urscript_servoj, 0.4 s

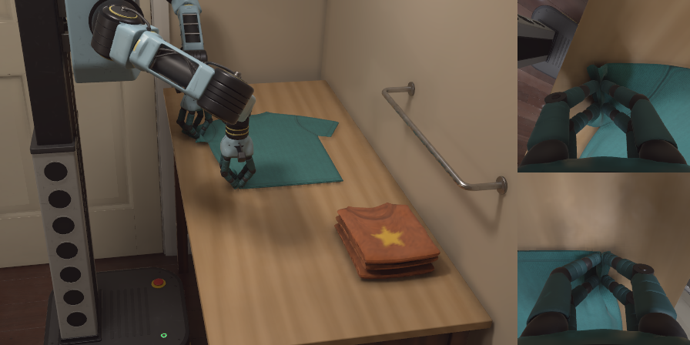R joints 71 42 -113 113 -119 65 80, 348 -139 796, 0 0 -100, -100 1 0, 0, tips 19 -10 130, 19 6 131, -19 3 130, -19 -13 130. L joints 69 47 -118 126 -130 67 123, 274 148 796, 0 0 -100, 85 52 0, 0, tips 19 2 130, 19 -13 130, -19 -11 130, -19 4 130. Torso joints 751. Base. Camera 88 -1632 1732, 18 84 -52, 98 -19 3
servoj([1.2478, 0.7323, -1.9663, 1.9646, -2.0692, 1.1293, 1.4041]) # right
rq_move(255) # right
set_thumb([0.019, -0.010, 0.130]) # right
set_index([0.019, 0.006, 0.131]) # right
set_middle([-0.019, 0.003, 0.130]) # right
set_ring([-0.019, -0.013, 0.130]) # right
servoj([1.2018, 0.8233, -2.0526, 2.1982, -2.2661, 1.1638, 2.1390]) # left
rq_move(255) # left
set_thumb([0.019, 0.002, 0.130]) # left
set_index([0.019, -0.013, 0.130]) # left
set_middle([-0.019, -0.011, 0.130]) # left
set_ring([-0.019, 0.004, 0.130]) # left
set_torso([0.751])
set_base([0.000, 0.000, 0.0000])

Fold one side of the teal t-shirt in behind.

servoj([1.2437, 0.7315, -1.9675, 1.9579, -2.0693, 1.1236, 1.4004]) # right
set_thumb([0.019, 0.015, 0.116]) # right
set_index([0.019, -0.029, 0.104]) # right
set_middle([-0.019, -0.030, 0.105]) # right
set_ring([-0.019, 0.020, 0.109]) # right
servoj([1.2013, 0.8249, -2.0513, 2.1965, -2.2663, 1.1621, 2.1368]) # left
set_thumb([0.019, -0.021, 0.115]) # left
set_index([0.019, 0.022, 0.109]) # left
set_middle([-0.019, 0.021, 0.109]) # left
set_ring([-0.019, -0.027, 0.106]) # left
set_base([0.000, 0.000, 0.0001])
